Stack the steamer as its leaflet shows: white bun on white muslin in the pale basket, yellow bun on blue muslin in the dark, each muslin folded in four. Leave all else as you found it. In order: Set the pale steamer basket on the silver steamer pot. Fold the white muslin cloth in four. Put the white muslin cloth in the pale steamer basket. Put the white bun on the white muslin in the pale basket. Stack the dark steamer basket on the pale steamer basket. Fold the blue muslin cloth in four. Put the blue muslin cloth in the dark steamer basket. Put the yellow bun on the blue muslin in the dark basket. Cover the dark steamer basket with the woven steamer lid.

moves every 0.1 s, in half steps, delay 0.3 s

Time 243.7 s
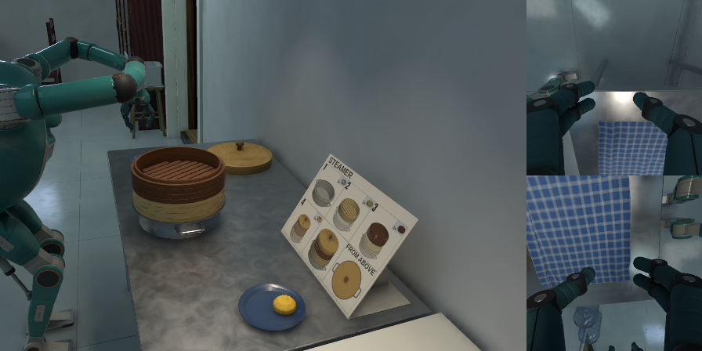C525 R385647665500600500405500469046t500468646i512531646m488531646e394592591 L363661732500600500595500531046t500532645i512469647m488469647e292590751

B513480500
B516475500
B518471500
B520468500
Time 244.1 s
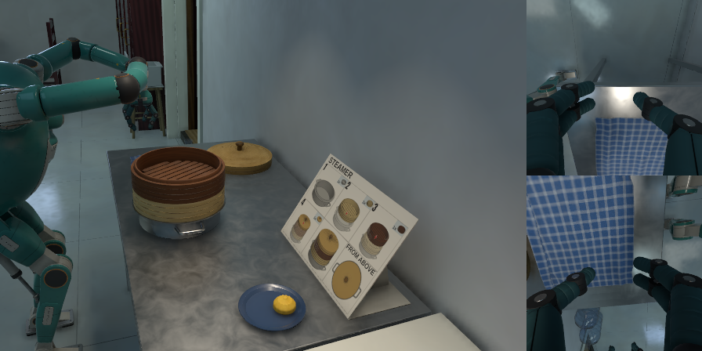C525 R389648662500600500405500469046t500468646i512531646m488531646e397592589 L367661729500600500595500531046t500532645i512469647m488469647e295590749

B521466500
B521466500
B521466500
B521467500
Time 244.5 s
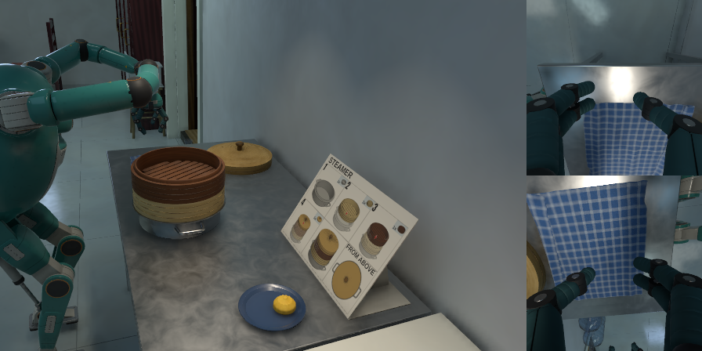C525 R402647653500600500405500469046t500468646i512531646m488531646e409592580 L380661720500600500595500531046t500532645i512469647m488469647e307590740

B520469500
B517473499
B514477500
B512482500
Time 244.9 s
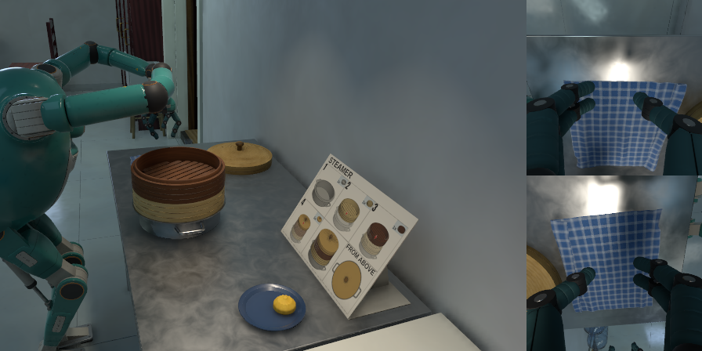C525 R416648642500600500405500469046t500468646i512531646m488531646e423592569 L394661709500600500595500531046t500532645i512469647m488469647e321590729

B508487500
B504493500
hold
hold
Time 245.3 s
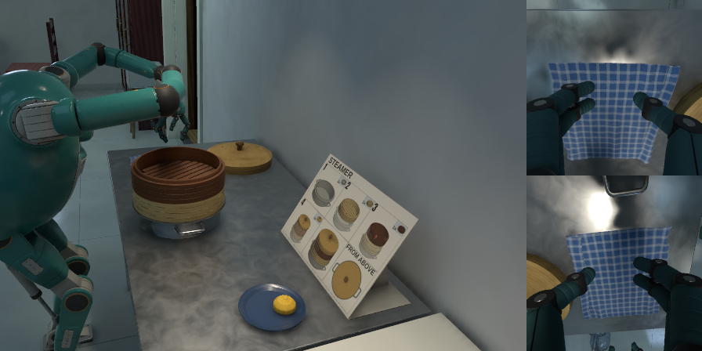C525 R425648635500600500405500469046t500468646i512531646m488531646e434592562 L403661702500600500595500531046t500532645i512469647m488469647e331590722

hold
hold
hold
R502518501 L502512501
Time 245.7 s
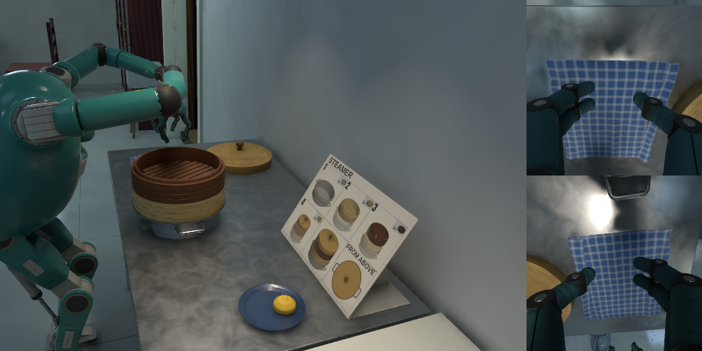C525 R426647635500600500405500469046t500468646i512531646m488531646e435592560 L404661701500600500595500531046t500532645i512469647m488469647e333590721

R502540501 L504526501
R504564501 L506542502
R506580502 L508550502500502500500
R506590502500502500500 L508556502
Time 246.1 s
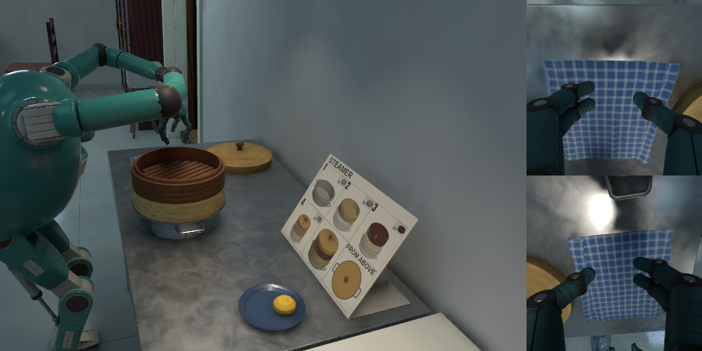C525 R426650635500600500405500469046t500468646i512531646m488531646e435592560 L404663701500600500595500531046t500532645i512469647m488469647e333591721

R504590501 L508558502
R506590502 L508558502500502500500
R506588502 L508556502
R504576501 L508550502501502498500
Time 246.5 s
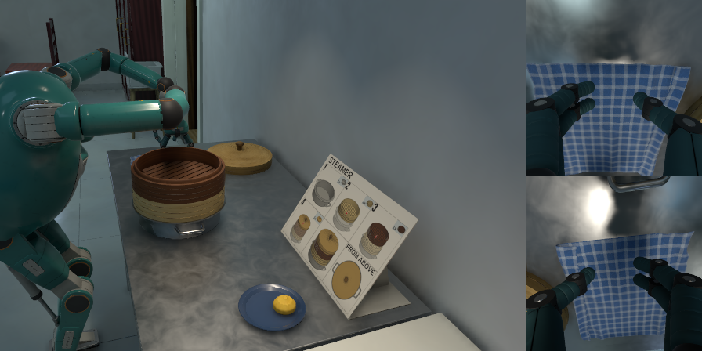C525 R427668635500600500405500470046t500468646i512531646m488531646e436602561 L406674702499600500595501530046t500532645i512469647m488469647e336595721

R502562501 L506542502
R502546501 L502534501
R503532499 L500528500
R500514500 L500514500
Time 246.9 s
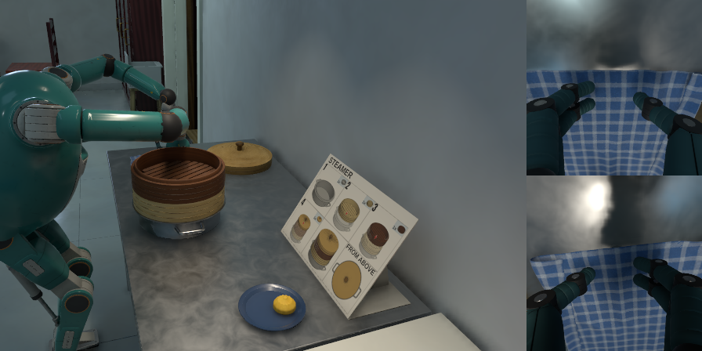C525 R428686636500600500405499470046t500468646i512531646m488531646e435612562 L408686702500600500596500529046t500532645i512469647m488469647e340601720

R498510499500502500500
hold
Ri500501501
Rt500505500i500497501m500497501 Lt500496500i500504500m500504500
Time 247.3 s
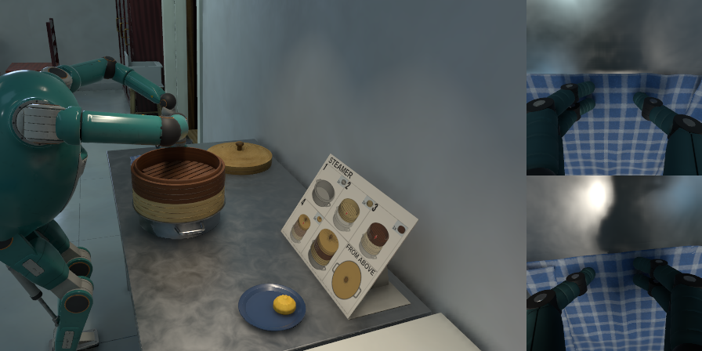C525 R428691635500600500405500470046t500468646i512530646m488531646e434616563 L408690702500600500596500529046t500532645i512469646m488469646e341604720

Rm500496501 Li500505500m500505500
Rt500505500i500496501 Lt500496500
Rt500506500i500496501m500496501 Lt500496500i500504500m500504500
R503510499i500496501m500495501 Lt500496500i500504500m500504500
Rt500506499i500496500m500495500 Lt500496500i500504500m500504500
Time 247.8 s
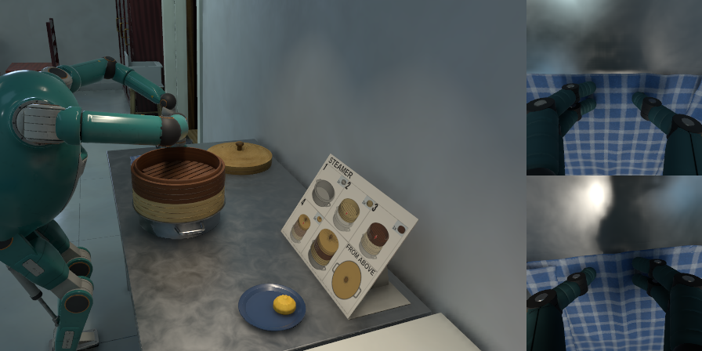C525 R428691636499600500404500471042t500470646i512529646m488529646e434616563 L408690702500600500596500529041t500530645i512471646m488471646e341604720

Rt500506500i500496500m500495500 Lt500496500i500504500m500504500
Rt500505500i500496500m500495500 Lt500496501i500504501m500504501
Rt500505500m500496500 Lt500496501m500504501
Rt500505500i500497501m500496501 Lt500496501i500504501m500504501
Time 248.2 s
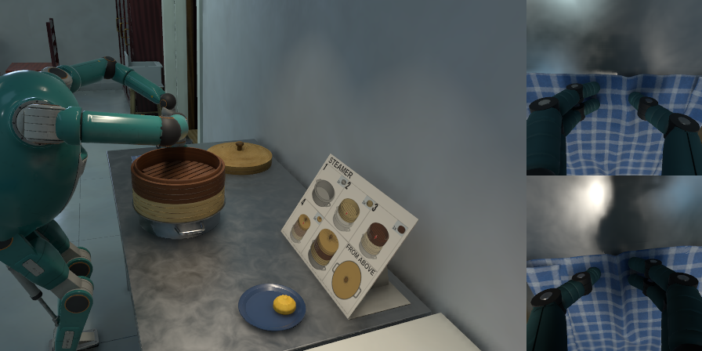C525 R428691636499600500404499471031t500475646i512524646m488524647e434616563 L408690702500600500596500529033t500526645i512476646m488475646e341604720

Rt500505500i500497501m500496501 Lt500495500i500505500m500505500
Rt500505500i500497501m500496501 Lt500494500i500505500m500505500
Rt500505500i500496501m500495500 Lt500495500i500505500m500505500
Rt500505500i500496500m500495500 Lt500495500i500504500m500505500
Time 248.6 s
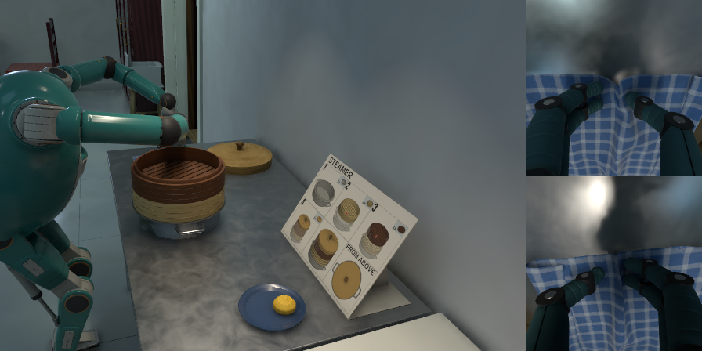C525 R428691636500600501404500471022t500480645i512520646m488519646e434616563 L408690702501600500596499529024t500521646i512480647m488480647e341604720

Rt500505500i500496500m500495500 Lt500495500i500504500m500504500
Rt500505500i500496500m500496500 Lt500496500i500504500m500504500
Rt500505500i500496501m500496501 Lt500496500i500504500m500504500
Rt500506500i500496501m500496501 Lt500496501i500504501m500504501
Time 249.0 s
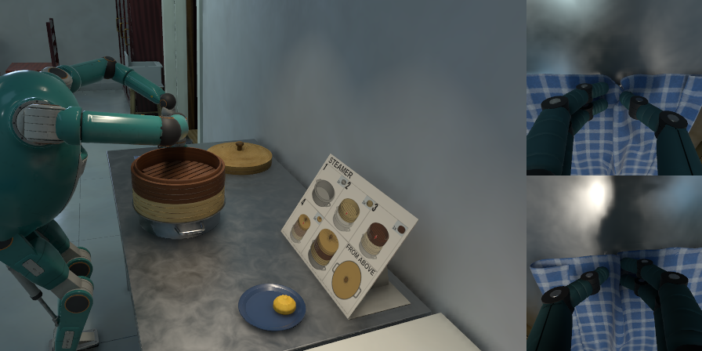C525 R428691636500600500404500471011t500485646i512515646m488513646e434616563 L408690702501600500596499529011t500514645i512486646m488486646e341604720

Ri500496500m500495500 Li500504500m500504500
Rt500506500i500495500m500495500 Lt500495500i500505500m500505500
Rt500506499i500495500m500494500 Lt500500499i500505500m500506500
Rt500502499i500495500 L497510501t500502500i500505500
